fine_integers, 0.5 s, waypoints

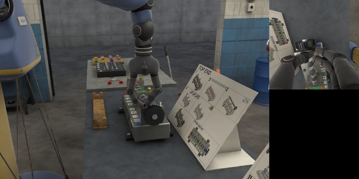R 690 -483 181, 1 0 -100, -98 19 -1, 3, tips 0 -14 176, 15 13 177, -15 12 178. Base. Camera 561 -1335 513, 10 94 -31, 99 -11 -2
68997,-48342,18129,-19970,24110,-41,349,0,-1355,17594,1517,1258,17738,-1517,1230,17759,0,0,0

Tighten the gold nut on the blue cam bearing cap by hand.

68696,-48624,18150,-6360,30680,-85,0,0,-663,17300,1517,871,17561,-1517,816,17613,0,1,-3
